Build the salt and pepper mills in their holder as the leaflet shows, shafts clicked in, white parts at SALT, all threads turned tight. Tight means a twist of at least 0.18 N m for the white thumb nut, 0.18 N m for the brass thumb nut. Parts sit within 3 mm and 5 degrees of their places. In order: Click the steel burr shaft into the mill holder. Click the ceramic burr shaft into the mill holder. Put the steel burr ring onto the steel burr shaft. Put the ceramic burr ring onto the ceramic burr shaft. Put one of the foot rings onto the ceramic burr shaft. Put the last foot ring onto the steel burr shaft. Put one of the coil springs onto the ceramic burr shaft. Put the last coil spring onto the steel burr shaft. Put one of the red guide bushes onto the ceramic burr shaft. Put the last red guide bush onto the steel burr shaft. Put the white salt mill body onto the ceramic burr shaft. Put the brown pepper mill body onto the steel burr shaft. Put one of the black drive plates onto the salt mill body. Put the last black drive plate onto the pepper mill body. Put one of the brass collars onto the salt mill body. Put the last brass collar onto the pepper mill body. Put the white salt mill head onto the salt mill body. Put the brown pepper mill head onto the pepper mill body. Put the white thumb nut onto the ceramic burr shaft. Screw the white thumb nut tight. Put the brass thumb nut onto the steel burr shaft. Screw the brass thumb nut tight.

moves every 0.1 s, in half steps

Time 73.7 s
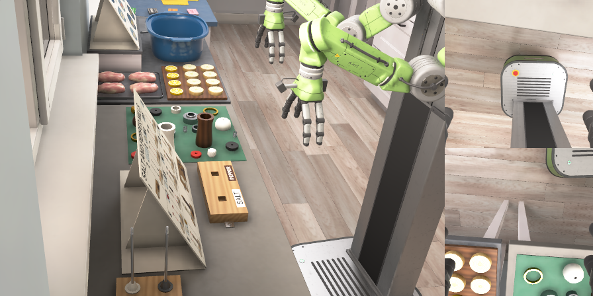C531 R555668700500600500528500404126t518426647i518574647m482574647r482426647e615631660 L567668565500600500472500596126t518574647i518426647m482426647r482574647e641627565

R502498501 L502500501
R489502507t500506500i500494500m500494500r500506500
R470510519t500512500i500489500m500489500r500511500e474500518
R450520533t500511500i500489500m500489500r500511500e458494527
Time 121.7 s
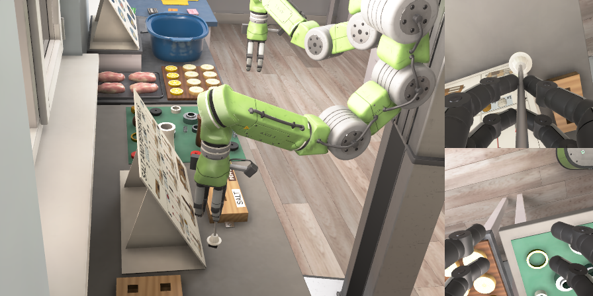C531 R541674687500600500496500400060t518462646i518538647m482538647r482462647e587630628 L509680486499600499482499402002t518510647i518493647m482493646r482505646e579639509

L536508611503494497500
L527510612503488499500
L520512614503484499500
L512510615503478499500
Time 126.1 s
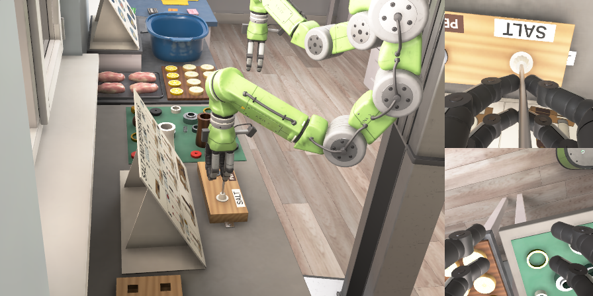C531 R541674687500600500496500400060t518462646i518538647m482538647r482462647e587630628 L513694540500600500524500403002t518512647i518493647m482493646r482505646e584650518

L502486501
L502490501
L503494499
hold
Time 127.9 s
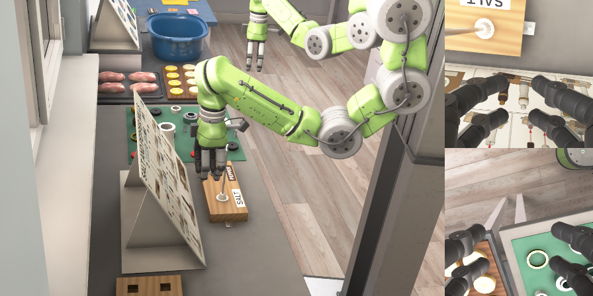C531 R541674687500600500496500400060t518462646i518538647m482538647r482462647e587630628 L507680520500600501524500403021t518518647i518482647m482482646r482518647e579643515

L516496385
L516492385
L516488385498502499500
L516480385
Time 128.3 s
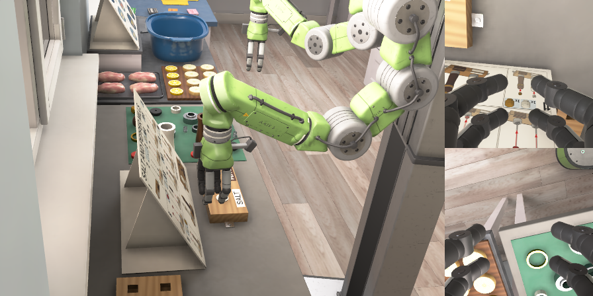C531 R541674687500600500496500400060t518462646i518538647m482538647r482462647e587630628 L510679495500600501524501403021t518518647i518482647m482482646r482518647e580641511

L516476387
L517472389
L517466389
L516460391
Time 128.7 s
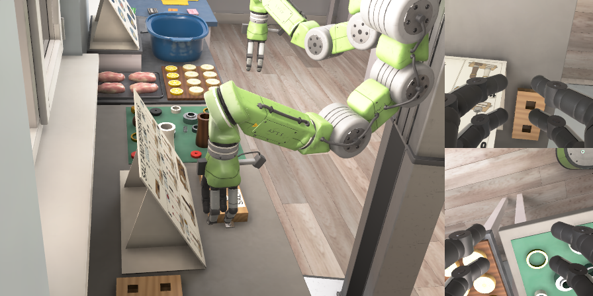C531 R541674686500600500496500400060t518462646i518538647m482538647r482462647e587630628 L512673472500600501523501403021t518518647i518482647m482482646r482518647e577636505

L515458393
L515458395
L514458397498502499500
L512464415
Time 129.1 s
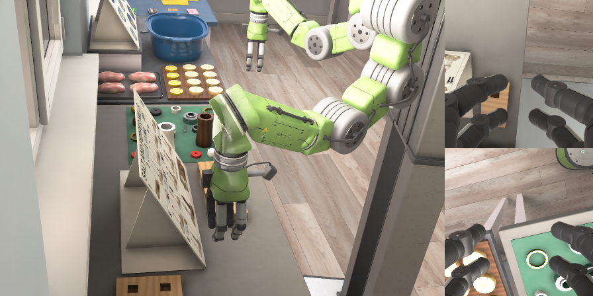C531 R541674686500600500496500400060t518462646i518538647m482538647r482462647e587630628 L515664450500600501523501403021t518518647i518482647m482482646r482518647e571628495

L509472440
L507484469
hold
L502498501
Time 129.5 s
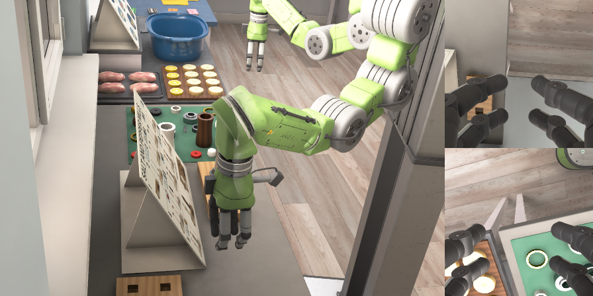C531 R541674686500600500496500400060t518462646i518538647m482538647r482462647e587630628 L516661441501600500522500403021t518518647i518482647m482482646r482518647e569624490

hold
hold
B499494505
B498484514
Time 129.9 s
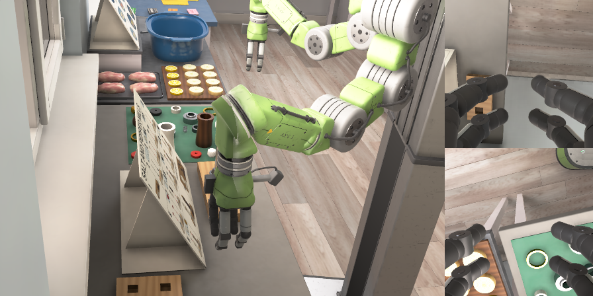C531 R541673686500600500497500400060t518462646i518538647m482538647r482462647e587630628 L516661441501600500523500403021t518518647i518482647m482482646r482518647e569624491

B497473524
B496463532
B496453540
B495445546
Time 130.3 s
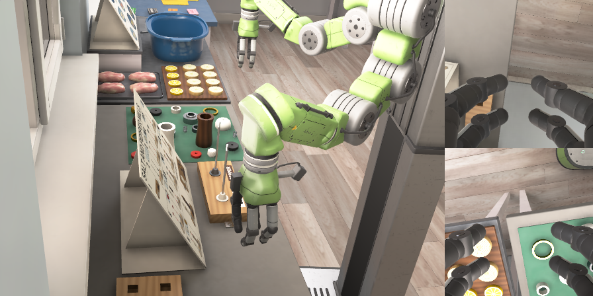C531 R534673692500600500504500400060t518462646i518538647m482538647r482462647e583630640 L527661446501600500530500405021t518518647i518482647m482482646r482518647e578624502

B495440551
B495438554
B495437555
B495438553
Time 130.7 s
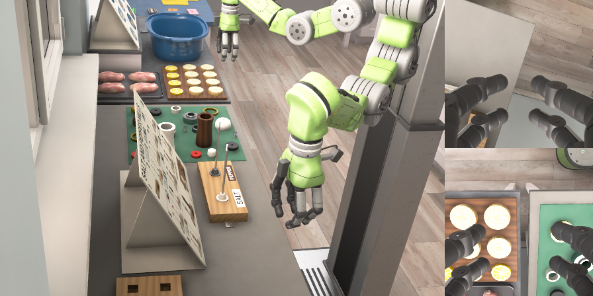C531 R515674706500600500521500402060t518462646i518538647m482538647r482462647e574630660 L551661462501600500546500411021t518518647i518482647m482482646r482518647e590624522

B495441550
B496447545
B496456539
B497465531
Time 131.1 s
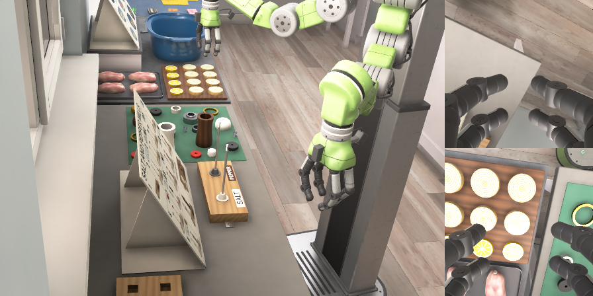C531 R499674714500600500534500406060t518462646i518538647m482538647r482462647e563630676 L567660477500600500557499418021t518518647i518482647m482482646r482518647e598624541

B497475522
B498487511
hold
hold
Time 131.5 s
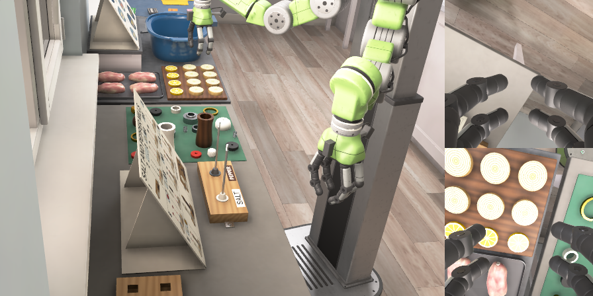C531 R494674715500600500538500407060t518462646i518538647m482538647r482462647e560630680 L572661482501600500561500420021t518518647i518482647m482482646r482518647e600624547

hold
hold
hold
hold
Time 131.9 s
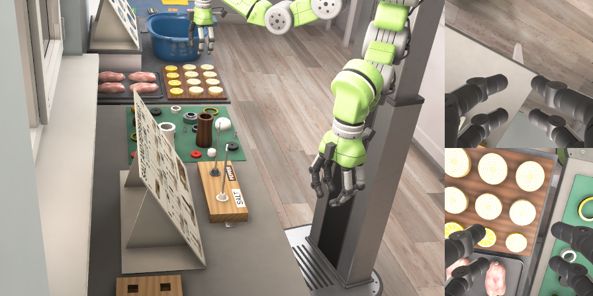C531 R494673714500600500538500407060t518462646i518538647m482538647r482462647e560630680 L572661480500600500560500420021t518518647i518482647m482482646r482518647e600624547

R501512479496478505500t500501500i500499500m500499500r500501500
R503522452493454512500t500508500i500489499m500489499r500511499
R503530433490438516500t500502500i500498500m500498500r500502500
R503534427486430516500t500506499i500491499m500491499r500509499
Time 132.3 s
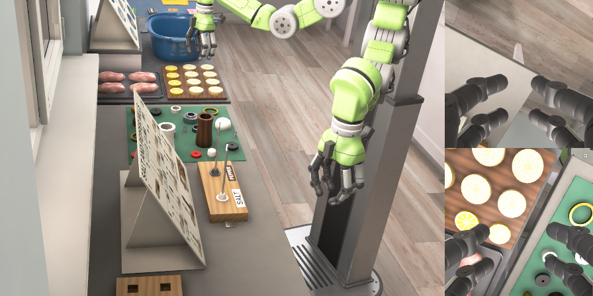C531 R494678706494600495562500421050t518467646i518532646m482532646r482468646e565633677 L572661481501600500560500420021t518518647i518482647m482482646r482518647e600624548

R501536426483426513500t500499500i500502500m500502500r500498500
R499536427481428512500
R498538429480428510500
R498536429480428508500
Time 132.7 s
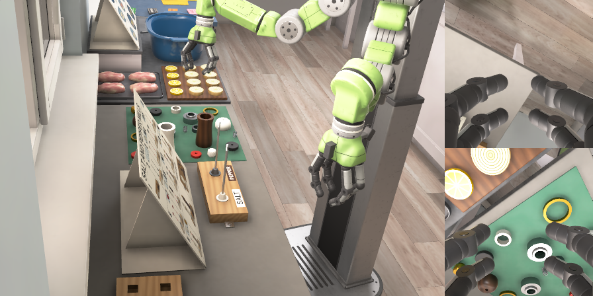C531 R493685690493597478593499464051t518466646i518533646m482533646r482467646e568635675 L572661481501600500560500420021t518518647i518482647m482482646r482518647e600624547

R496534428479428505500
R497536427476428502500
R497534427477428500500
R497534427478428496500
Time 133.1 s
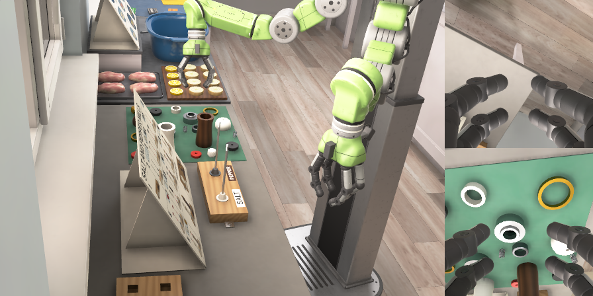C531 R493693674507593463599499517052t518466646i518534646m482534646r482466646e562635676 L572661481501600500560500420021t518518647i518482647m482482646r482518647e600624547

R495534426479428494500
R495534426480428491500
R496534424483428489500
R495534426483430488500
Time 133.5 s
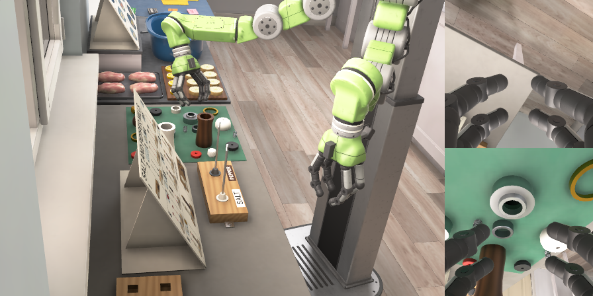C531 R492700659531586460580499560052t518466646i518534646m482534646r482466646e546632674 L572661481501600500560500420021t518518647i518482647m482482646r482518647e600624547

R495528437488440487500
R495520449491452490500
R499510472495474496500
R503502492498492499500
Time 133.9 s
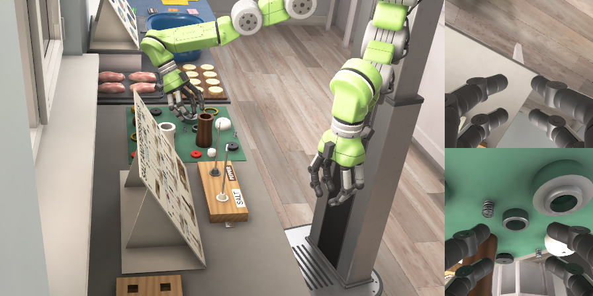C531 R491705647553580471548499588052t518466646i518534646m482534646r482466646e531628669 L571661481501600500560500420021t518518647i518482647m482482646r482518647e600624548

R504500501
hold
hold
R511510493
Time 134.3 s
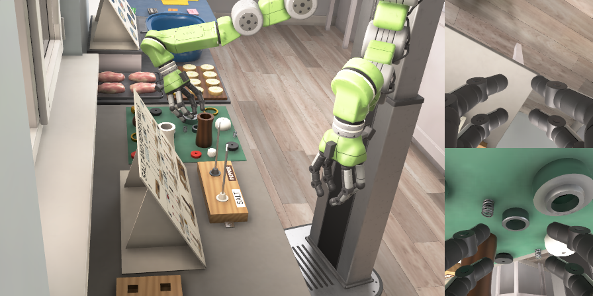C531 R492705647553580471548500588052t518466646i518534646m482534646r482466646e531629669 L572661481500600500561500420021t518518647i518482647m482482646r482518647e600624548

R524524485
R534532483
R532532482
R526526488
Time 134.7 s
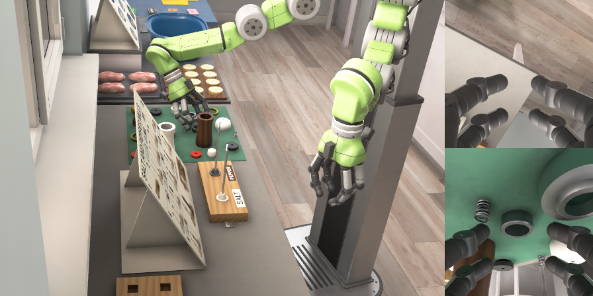C531 R497712643553580471548500588052t518466646i518534646m482534646r482466646e535633668 L572661481501600500560500420021t518518647i518482647m482482646r482518647e600624548

R515516493
R507508498499500502500
hold
hold
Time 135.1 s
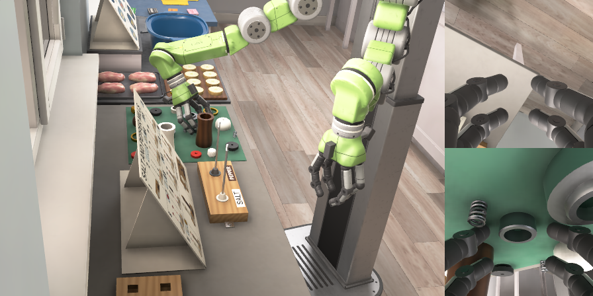C531 R499714642553580471548500588052t518466646i518534646m482534646r482466646e537634667 L572661481501600500561500420021t518518647i518482647m482482646r482518647e600624548

Ri500500501
Rt500502501i500498501m500498501r500502501
Rt500508500i500492500m500492500r500508500
Rt500512500i500488500m500488500r500512500
Rt500513500m500488500r500512500
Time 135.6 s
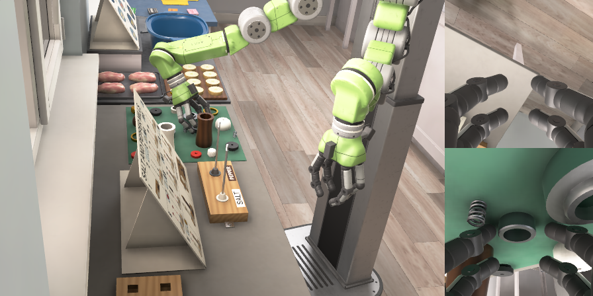C531 R499714642553580471548500587041t518474647i518531647m482526646r482474646e537634667 L572661481500600500560500420021t518518647i518482647m482482646r482518647e600624548

Rt500506500i500488500m500495500r500505500
Rt500499500i500489500m500495500r500505500
Rt500504499i500496499m500496499r500504499
Rt500508497i500491497m500491497r500509497
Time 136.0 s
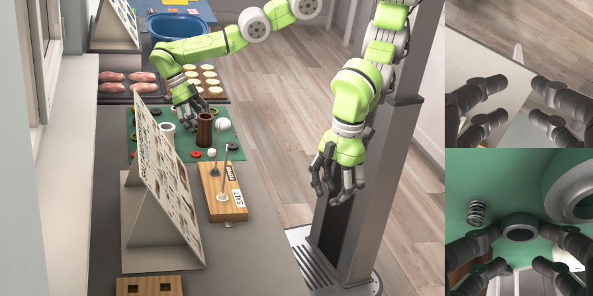C531 R499714642553580471548499587033t518478647i518526647m482520646r482481646e537634667 L572661481500600500560500420021t518518647i518482647m482482646r482518647e600624548

Rt500512496i500486495m500487495r500513495
Rm500490497
R502496501t500508498r500506498
R503472499i500485496m500497500
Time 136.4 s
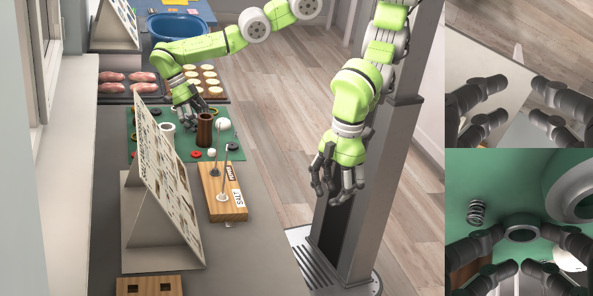C531 R499713642553580471548500588030t518480646i518526646m482509643r482492642e537634667 L572661481501600500560500420021t518518647i518482647m482482646r482518647e600624547

R501440498500502500500t500507499i500487497m500501501r500499502
R499410496500506500500t500507498i500489497m500502501r500497502
R498394493500510500500t500508497i500488497m500501500r500499501
R496386488498516499500i500489497
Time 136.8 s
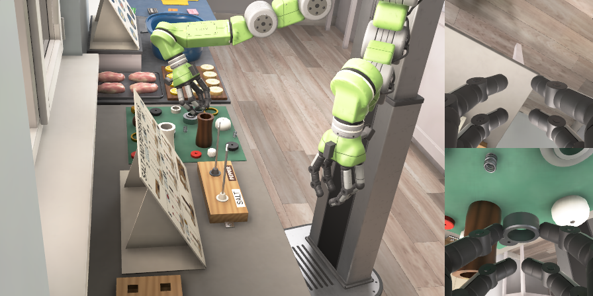C531 R499694640550581468553500585030t518480647i518525646m482510643r482490644e542629668 L572661481501600500561500420021t518518647i518482647m482482646r482518647e600624548

R496386482499522497500i500490498m500501500
R492390474499530497500t500507498r500499500e515454501 Le498502499
R489394466499538497500t500508497i500488497m500500501r500501499
R487404459499546497500i500487496m500499499e521484501
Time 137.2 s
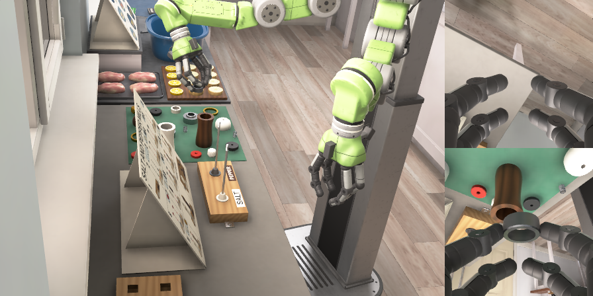C531 R496671634541581457572500569030t518480646i518526646m482510644r482490643e547620669 L572661481501600500560500420021t518518647i518482647m482482646r482518647e600624547

R489416455499550497500t500509497i500486496m500498499e523504500
R490432456499550497500
R493446455498550499500r500501500
R499460451500558500500i500486496m500499500r500502500
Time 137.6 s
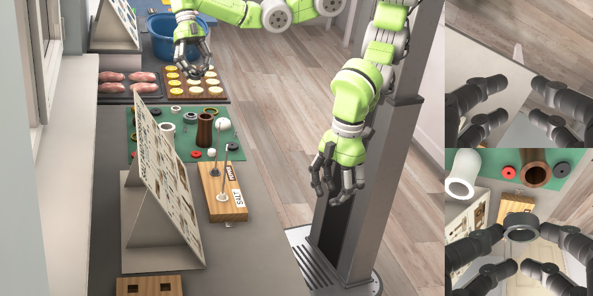C531 R493658623522581445592500538030t518480646i518526646m482509642r482491643e553625668 L572661481501600500561500420021t518518647i518482647m482482646r482518647e600625547

R506466443498568499500r500501500
R512474443498570499500
R516482444498566499500i500487497
R520490445498566499500t500507498i500490498m500503501r500497501
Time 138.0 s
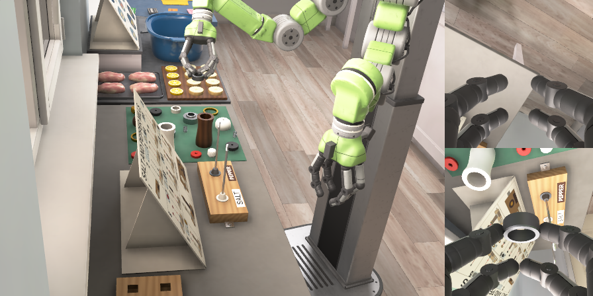C531 R495654612498581441600500496030t518480646i518526646m482508642r482492643e562638668 L572661481501600500560500420021t518518647i518482647m482482646r482518647e600625547

R523496442498572499500t500504499i500494499m500507502r500493502
R527500437498578499500i500495499
R531504432497580501500i500492498r500496501
R531506432497580501500t500507498i500490497m500499500r500501500
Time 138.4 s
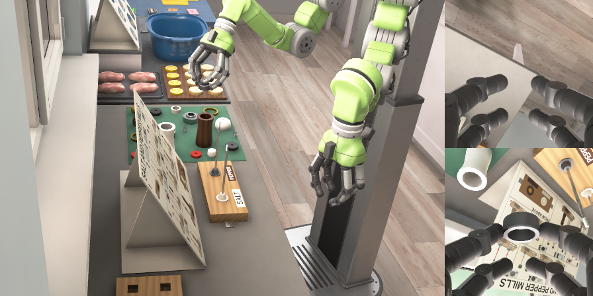C531 R499655597463580453579501439031t518480647i518526647m482514644r482486644e572644669 L572661481501600500560500420021t518518647i518482647m482482646r482518647e600625547

R531508432497578501500t500508498i500488497m500496499r500504499
R529508432498580499500t500509497i500487496m500495498r500505498
R529508432498580499500t500510496i500486496m500495498r500505498
R530508430498580499500t500509497m500497499
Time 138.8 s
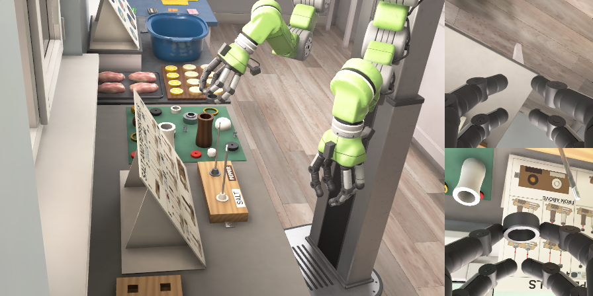C531 R505657583444580481533500405030t518480646i518526646m482509642r482491643e570644659 L572661481501600500560500420021t518518647i518482647m482482646r482518647e600625547

R530510430499580502500i500488497m500499500r500501500
R527512437499572502500
R521522454498554499500
R512526472498534499500t500508498i500489498m500502501r500498501
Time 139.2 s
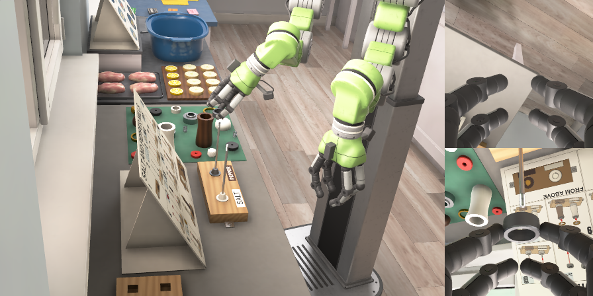C531 R509661571440580508486500401030t518480647i518526646m482509643r482491643e567637638 L572661480501600500561500420021t518518647i518482647m482482646r482518647e600625547

R505516491498516499500t500507498i500490498
Rm500503501r500498501e496508488
Rt500505498i500493498m500504501r500496501
Rt500503499i500495499m500506502r500494502
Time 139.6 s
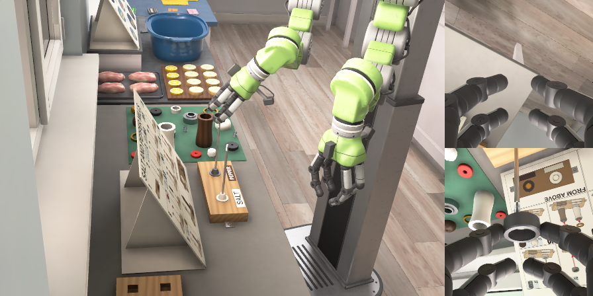C531 R510663571441580510482500402030t518480647i518526647m482512644r482488644e566637635 L572661481501600500560500420021t518518647i518482647m482482646r482518647e600625548

hold
Ri500494499
Rm500501500r500499500
R501498503500500500500
R502498505t500505498i500493498r500501499
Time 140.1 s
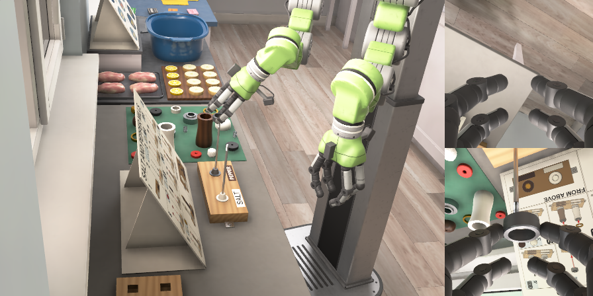C531 R509663570441580510482500402031t518480647i518527647m482516645r482484645e566637635 L572661481501600500561500420021t518518647i518482647m482482646r482518647e600625547

Rm500499500r500501500
hold
R501498503
hold
R501512504
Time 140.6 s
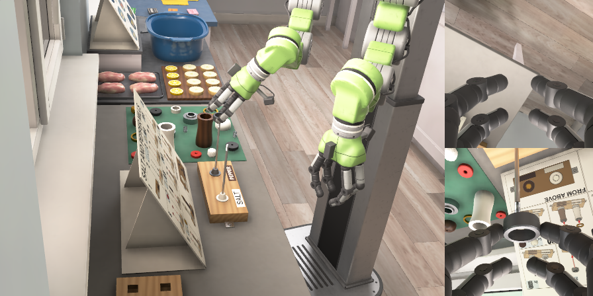C531 R510663571441580510482500402031t518480646i518526647m482515645r482485645e566637635 L572661481501600500560500420021t518518647i518482647m482482646r482518647e600625547

R501530509
R502554511
R502574507
R501586504i500492498
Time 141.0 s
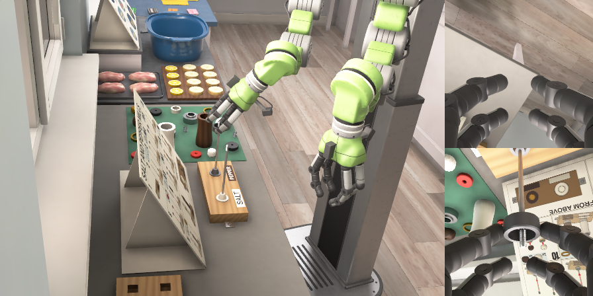C531 R510671572441580511482500402031t518480646i518526647m482515645r482485645e567641638 L572661481501600500560500420021t518518647i518482647m482482646r482518647e600625548

R501588503t500506498i500491498m500498499r500502499
R502588501t500507498i500489497m500496499r500504499
R504590501t500508498i500488497m500495498r500505498
R503582503t500509497i500487496m500495498r500505498
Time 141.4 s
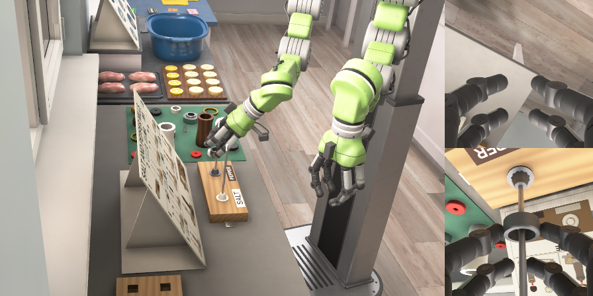C531 R510693572441580511482500402030t518480646i518526647m482512644r482488644e567645639 L572661481501600500560500420021t518518647i518482647m482482646r482518647e600625547

R503574503i500486496m500496498r500504498
R501554503i500488497m500499500r500501500
R501536503t500508497
R501516503i500489498m500502501r500498501
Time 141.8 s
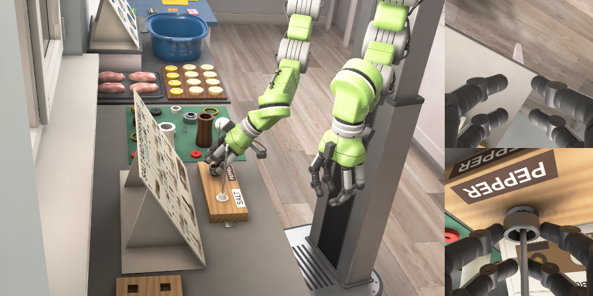C531 R510705572441580511482500402030t518480646i518526647m482509643r482491643e567646639 L572661481501600500560500420021t518518647i518482647m482482646r482518647e600625548

R501506503t500505499i500493499m500505502r500495502
R501500503t500503499i500495499m500507502r500493502
hold
Rt500503499m500502501r500497501
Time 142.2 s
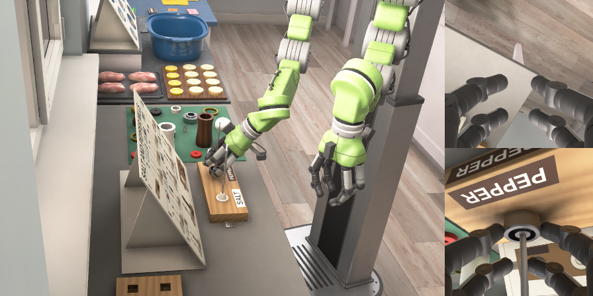C531 R510706572441580510482500402031t518480647i518527647m482515645r482485645e567647639 L572661481500600500560500420021t518518647i518482647m482482646r482518647e600625548

Rt500502500i500498500m500499500r500501500
Rt500501500i500501500m500497499r500503499
R501498503500502500500t500499500m500499499r500502499
Rt500498500i500502500r500500499
R522486499500500500500t500497500i500502500m500502500r500498500
